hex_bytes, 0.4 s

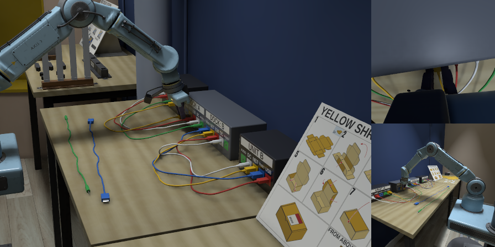R -13 560 1762, 26 96 9, 34 -1 -94, 14. Base. Camera 608, 0 32 95, 100 0 0

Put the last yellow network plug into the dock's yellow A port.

889805823803808803FFF800800800
